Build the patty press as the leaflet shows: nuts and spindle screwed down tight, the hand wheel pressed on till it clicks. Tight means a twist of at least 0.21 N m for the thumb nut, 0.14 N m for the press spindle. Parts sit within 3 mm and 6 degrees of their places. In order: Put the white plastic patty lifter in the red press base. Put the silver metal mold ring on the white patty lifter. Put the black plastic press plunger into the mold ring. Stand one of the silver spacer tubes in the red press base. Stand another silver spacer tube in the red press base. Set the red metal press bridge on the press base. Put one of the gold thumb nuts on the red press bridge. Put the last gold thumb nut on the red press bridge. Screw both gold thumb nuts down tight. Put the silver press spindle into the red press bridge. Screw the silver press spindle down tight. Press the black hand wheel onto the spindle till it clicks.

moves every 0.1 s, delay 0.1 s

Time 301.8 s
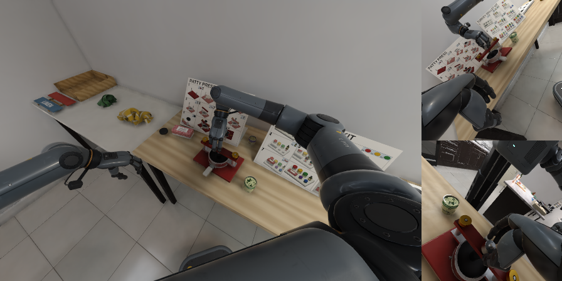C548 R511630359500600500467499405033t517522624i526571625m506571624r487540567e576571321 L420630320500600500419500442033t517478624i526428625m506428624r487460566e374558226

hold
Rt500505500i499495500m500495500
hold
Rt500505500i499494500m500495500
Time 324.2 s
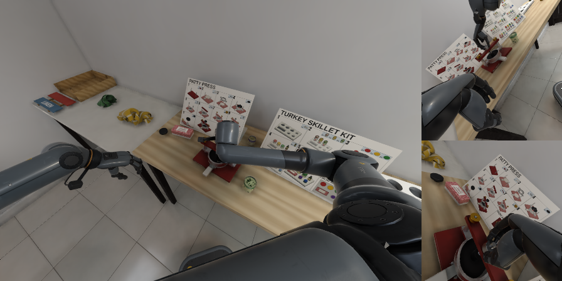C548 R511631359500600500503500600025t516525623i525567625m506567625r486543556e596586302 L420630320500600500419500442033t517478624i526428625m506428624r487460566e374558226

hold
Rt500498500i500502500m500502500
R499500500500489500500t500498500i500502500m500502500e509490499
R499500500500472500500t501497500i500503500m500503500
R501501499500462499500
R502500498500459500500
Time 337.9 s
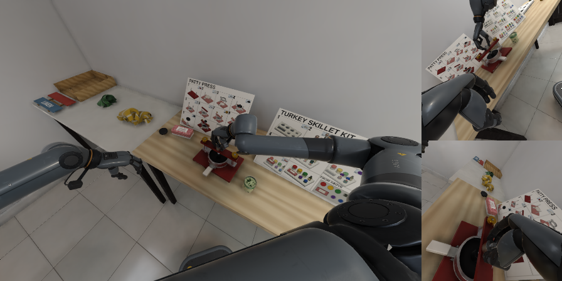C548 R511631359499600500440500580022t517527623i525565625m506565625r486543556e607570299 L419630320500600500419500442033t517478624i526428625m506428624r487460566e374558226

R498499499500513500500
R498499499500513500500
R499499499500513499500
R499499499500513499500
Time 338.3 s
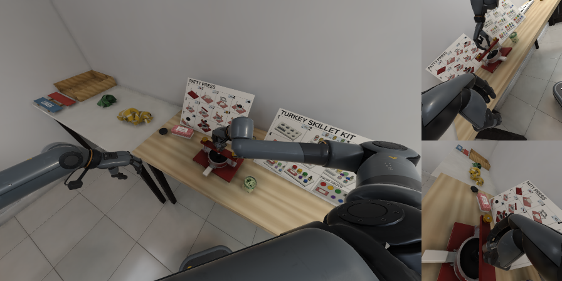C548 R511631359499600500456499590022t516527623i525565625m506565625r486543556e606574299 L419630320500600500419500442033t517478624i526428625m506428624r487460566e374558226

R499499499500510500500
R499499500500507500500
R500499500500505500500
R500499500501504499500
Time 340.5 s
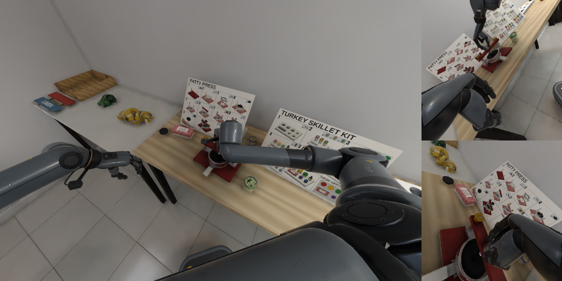C548 R511631359500600500493500600021t516528623i525563624m506567625r486543556e600583301 L420630320500600500419500442033t517478624i526428625m506428624r487460566e374558226

hold
R503499500500507500500t504521494i499493498
R503499500500511500500
R503499500500508500500
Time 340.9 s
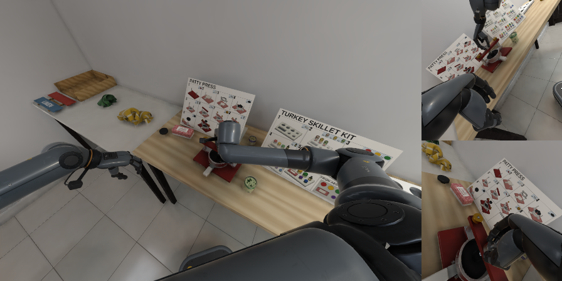C548 R511631359499600500499500600021t516528623i525563624m506567625r486543556e598584302 L420630320500600500419500442033t517478624i526428625m506428624r487460566e374558226

Rt504520494m500487495
Rt505519494i500494498
Rt505518494
Rm500488495
hold
R501500499500500500500t504519494m500487495
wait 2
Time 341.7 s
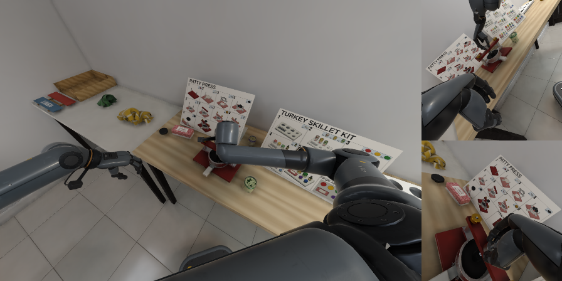C548 R511631359499600500503500600021t517528623i525563624m506567625r486543556e597585302 L420630320500600500419500442033t517478624i526428625m506428624r487460566e374558226

hold
R500500499500500500500
hold
hold
hold
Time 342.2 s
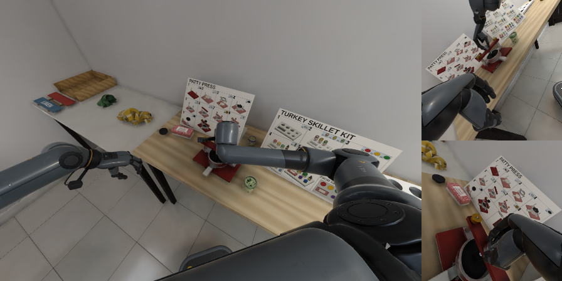C548 R510631359499600500502500600020t517528623i525563624m506567625r486543556e597585302 L420630320500600500419500442033t517478624i526428625m506428624r487460566e374558226

hold
R502499500500502500500t502510497i500497499m500492497
R504499500500503499500t500501500i500499500m500499500
Rt500499500i500501500m500501500
Rt500499500i500501500m500501500
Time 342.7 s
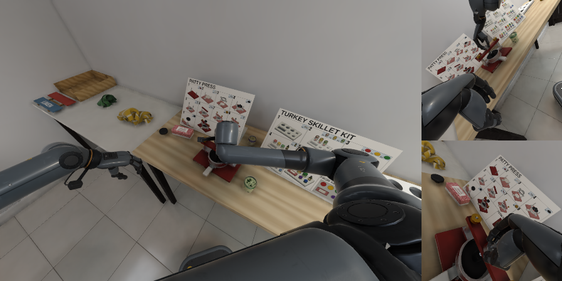C548 R511631359500600500504500600023t517527623i525564624m506568625r486543556e597585302 L420630320500600500419500442033t517478624i526428625m506428624r487460566e374558226

R503499500500500500500t500499500i500502500m500502500
R502500500t500498500i500502500m500502500
R501500500t500496500i500503500m500504500 L501500500
Ri500503500 L500500500
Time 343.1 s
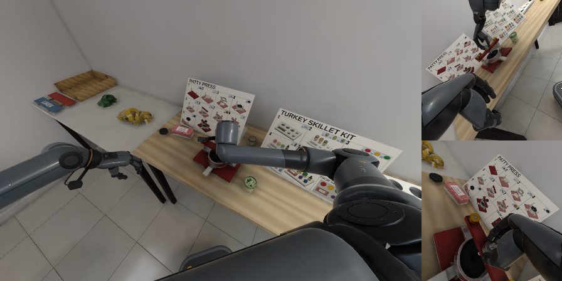C548 R511631359500600500504500600028t517524623i525567624m506570625r486543556e596585302 L420630320500600500419500442033t517478624i526428625m506428624r487460566e374558226

Rt500498500
Ri500502500r500498504
Rm500500499r500497506
Ri500501500r500498507
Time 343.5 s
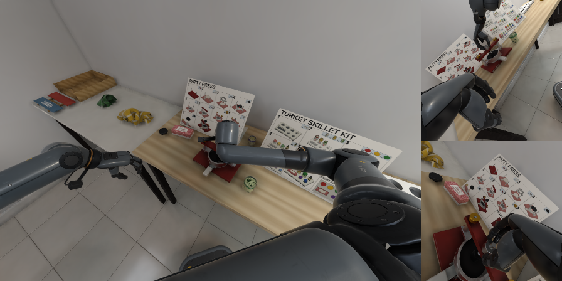C548 R512631359500600500504500600033t517522623i526570624m506573625r486543557e597585302 L420630320500600500419500442033t517478624i526428625m506428624r487460566e374558226

Ri500501500r500499506
Rr500500504
Rr500500503
hold
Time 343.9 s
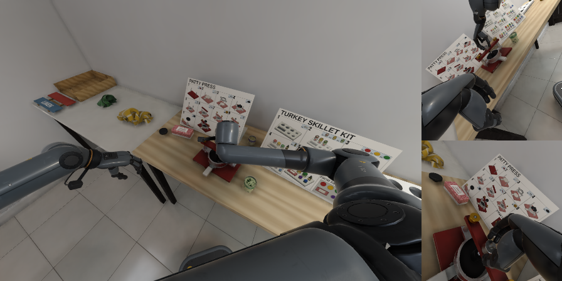C548 R512631359500600500504500600034t517522623i526571624m506572624r487540565e597585302 L420630320500600500419500442033t517478624i526428625m506428624r487460566e374558226

hold
R500489500
R500478500
R500469499
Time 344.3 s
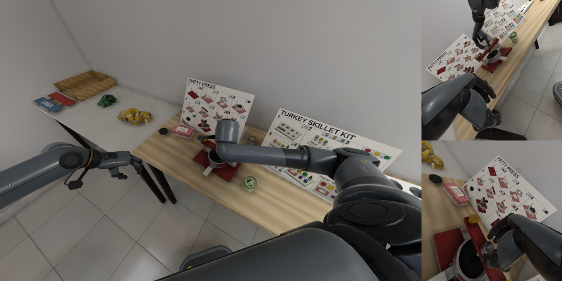C548 R511628359500600500504500600034t517522623i526572624m506572624r487541566e597585302 L420630320500600500419500442033t517478624i526428625m506428624r487460566e374558226

R500465499
R500470500
R500479500
R500488500
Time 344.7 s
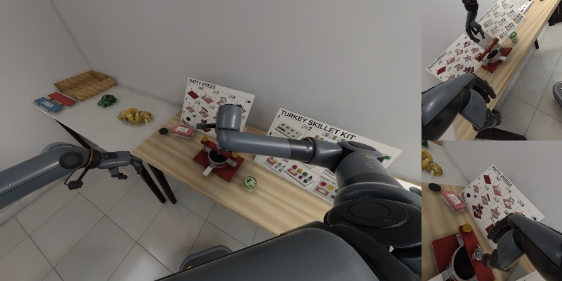C548 R511614359500600500504500600034t517522623i526572624m506572624r487541566e597581305 L420630320500600500419500442033t517478624i526428625m506428624r487460566e374558226

Re501495502
hold
hold
hold
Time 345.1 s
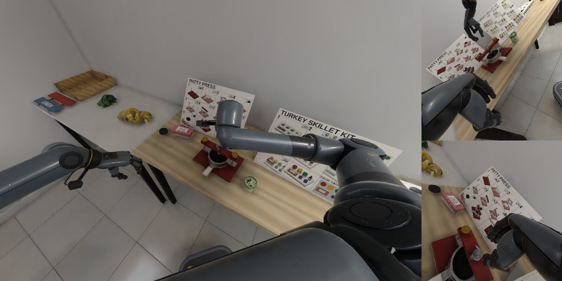C548 R511612359500600500504500600034t517522623i526572624m506572624r487541566e597579306 L420630320500600500419500442033t517478624i526428625m506428624r487460566e374558226

hold
hold
R500501501
hold
R500500500
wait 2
B500500496
B500500486
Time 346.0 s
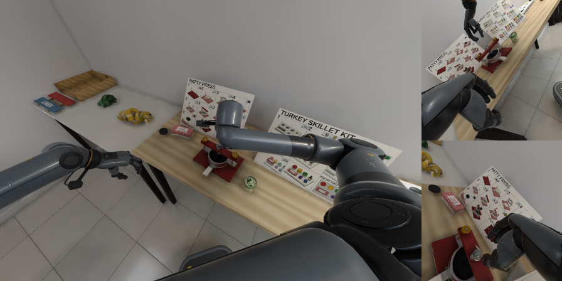C548 R511613359500600500504500600034t517522623i526572624m506572624r487541566e597579306 L420630320500600500419500442033t517478624i526428625m506428624r487460566e374558226

B500500471
R502500500 B500500456
L503499501 B500500445
B500500436
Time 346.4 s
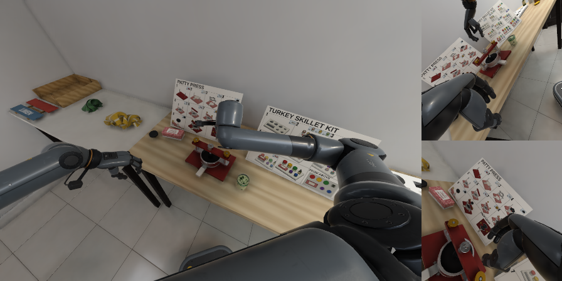C548 R512613359500600500504500600034t517522623i526572624m506572624r487541566e597579306 L420630320500600500419500442033t517478624i526428625m506428624r487460566e374558226

R502500500 B500500431
L500500500 B500500428
B500500428
L500500500 B500500432
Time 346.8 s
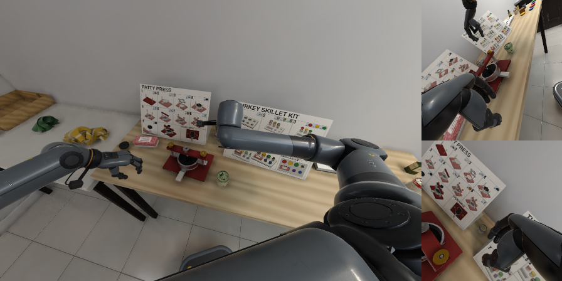C548 R512613359500600500504500600034t517522623i526572624m506572624r487541566e595579308 L420630320500600500419500442033t517478624i526428625m506428624r487460566e374558223

B500500439
B500500449
L499500499 B500500461
B500500475
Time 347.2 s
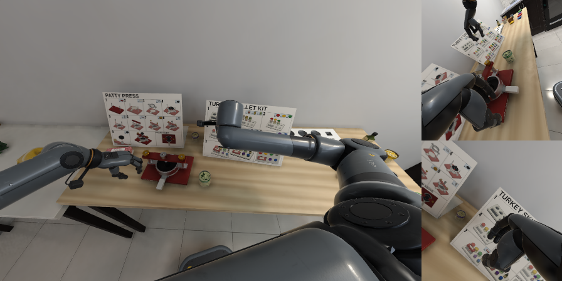C548 R512613359500600500504500600034t517522623i526572624m506572624r487541566e597579305 L420630320500600500419500442033t517478624i526428625m506428624r487460566e373558226

R498500499 B500500489
R497500500 L498500499
L498500499
hold
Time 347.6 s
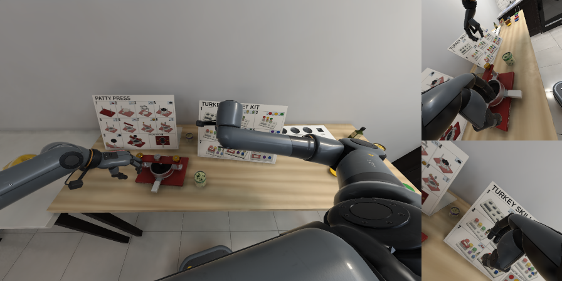C548 R511613359500600500504500600034t517522623i526572624m506572624r487541566e597579306 L420630320500600500419500442033t517478624i526428625m506428624r487460566e374558226

hold
hold
L485498505500492500500t500502500i500498500m500497500
L468497510500484500500t500508500i501492500m500492500
